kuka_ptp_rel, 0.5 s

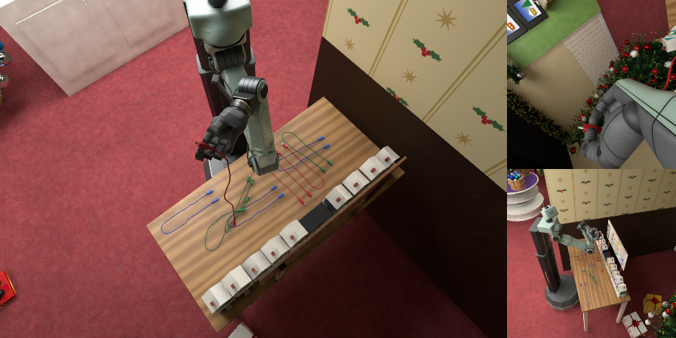R joints -8 57 144 -46 -96 154, 549 -119 799, 64 -33 69, 46 -56 -69, 1, tips 22 41 129, 25 67 132, 8 55 76, -14 52 67. Torso joints 665. Base. Camera 914 -46 1485, -38 4 -92, 21 98 -4

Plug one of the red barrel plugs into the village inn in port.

PTP_REL {A1 -0.25, A2 0.38, A3 0.55, A4 -0.29, A5 -0.43, A6 -0.64}
GRIP(0.0)
SET_base({forward -6.2, left 0.0, turn_left 0.35})
